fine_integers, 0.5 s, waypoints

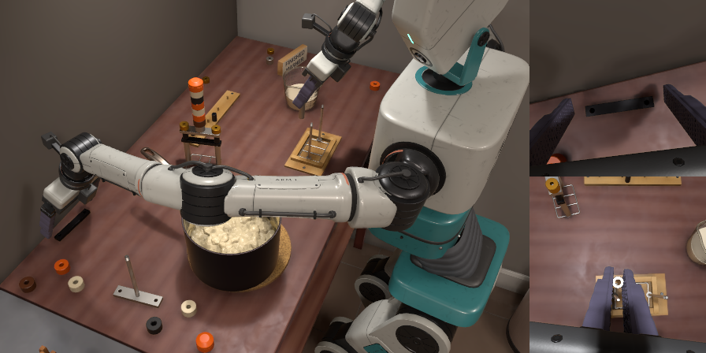R 383 -47 191, 44 -1 -90, -3 -100 0, 12. L 711 426 42, 44 2 -90, 4 -100 0, 118. Base. Camera -90 881 941, 38 -61 -69, -85 -53 0
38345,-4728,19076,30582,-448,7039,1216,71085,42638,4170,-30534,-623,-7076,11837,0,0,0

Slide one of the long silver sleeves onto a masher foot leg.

35960,-5628,17576,30541,-434,7106,0,71141,42588,4272,-30534,-626,-7078,11837,-6,-11,-12
